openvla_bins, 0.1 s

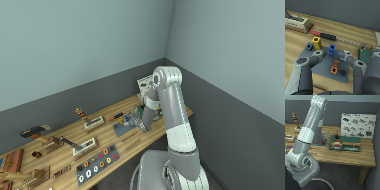R -134 219 902, -56 2 83, 69 -55 47, 34, tips 0 -30 176, 30 125 157, 0 27 178, -30 122 159. Base. Camera 916, 0 -68 -73

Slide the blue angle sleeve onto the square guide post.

125 128 133 128 127 127 57 128 128 128 128 128 128 128 128 128 128 128 128 128 128 128
